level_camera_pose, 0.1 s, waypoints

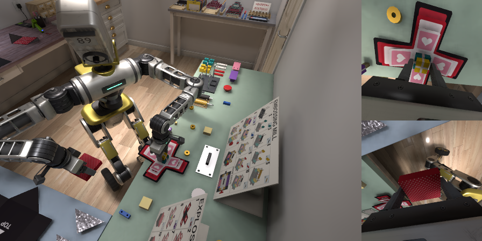R -364 669 374, 13 95 28, -91 0 42, 86. L -65 736 481, 1 100 0, -44 0 -90, 42. Base. Camera 774, 2 72 69, 100 -2 0
R409667343513595528409500542086 L484684370501600500456500410042 B500500500

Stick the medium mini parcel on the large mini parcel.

R409667343513595528409500542084 L484682370500600500457500410042
